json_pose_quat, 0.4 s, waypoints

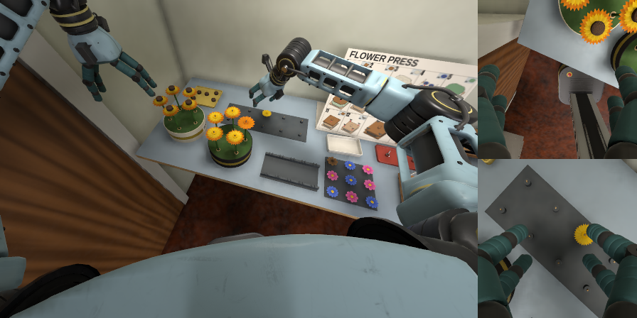R 624 -174 136, 45 16 -88, 32 -95 -1, 58, tips 19 -37 131, 19 37 131, -19 37 131, -19 -37 131. L 530 233 280, 0 0 -100, 0 -100 0, 112, tips 19 66 131, 19 -66 131, -19 -66 131, -19 66 131. Base. Camera 121 -10 550, 50 -7 -86, -14 -99 0
{"right": {"position": [0.624, -0.174, 0.136], "rotation": [0.044, -0.957, -0.154, -0.244], "gripper": 0.058, "thumb": [0.019, -0.037, 0.131], "index": [0.019, 0.037, 0.131], "middle": [-0.019, 0.037, 0.131], "ring": [-0.019, -0.037, 0.131]}, "left": {"position": [0.530, 0.233, 0.280], "rotation": [0.000, -1.000, 0.000, 0.000], "gripper": 0.112, "thumb": [0.019, 0.066, 0.131], "index": [0.019, -0.066, 0.131], "middle": [-0.019, -0.066, 0.131], "ring": [-0.019, 0.066, 0.131]}, "base": [0.000, 0.000, 0.000]}

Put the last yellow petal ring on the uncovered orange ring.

{"right": {"position": [0.672, -0.215, 0.066], "rotation": [0.052, -0.948, -0.175, -0.260], "thumb": [0.019, -0.037, 0.132], "index": [0.019, 0.037, 0.132], "middle": [-0.019, 0.037, 0.132]}, "left": {"position": [0.531, 0.233, 0.280], "rotation": [0.000, -1.000, 0.000, 0.001]}}
